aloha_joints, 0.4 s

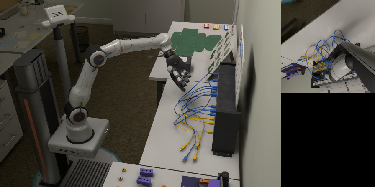R joints -39 20 77 -79 96 -89, 644 163 193, 48 -87 -12, 28 28 -92, 27, tips 21 32 176, 21 100 178, 9 62 106, -14 57 94, -30 55 84. Torso joints 237. Base. Camera 818 -1356 1144, -22 81 -55, 97 24 -3
[-0.677, 0.340, 1.341, -1.377, 1.680, -1.561, 0.20, 0.021, 0.032, 0.176, 0.021, 0.100, 0.178, 0.009, 0.062, 0.106, -0.014, 0.057, 0.094, -0.030, 0.055, 0.084, 0.237, 0.000, 0.000, 0.000]

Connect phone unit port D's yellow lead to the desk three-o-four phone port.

[-0.651, 0.229, 1.445, -1.337, 1.688, -1.294, 0.20, 0.021, 0.032, 0.176, 0.021, 0.099, 0.178, 0.009, 0.062, 0.105, -0.014, 0.057, 0.095, -0.030, 0.055, 0.085, 0.237, 0.000, 0.000, 0.000]
